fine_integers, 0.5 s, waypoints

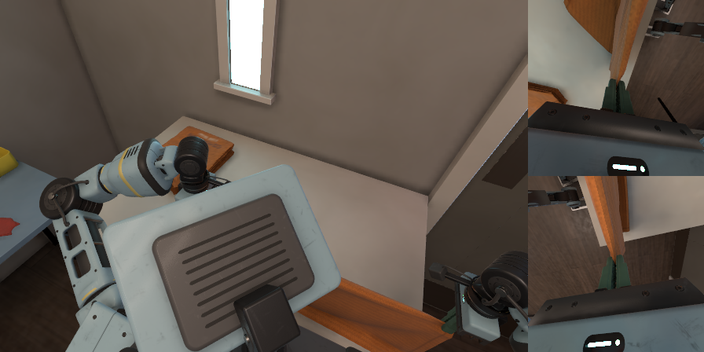R 380 -331 260, -2 0 -100, 100 0 -2, 4. L 391 294 258, -2 0 -100, -100 1 2, 3. Base. Camera 14 -27 887, 67 26 -70, 41 -91 5
37966,-33051,26015,-22123,-22117,151,389,39139,29441,25849,22059,-22175,-230,329,0,0,0

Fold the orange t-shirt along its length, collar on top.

38517,-33120,23880,-21776,-21956,654,107,39883,29516,23869,21783,-21902,-811,35,4,-8,-1
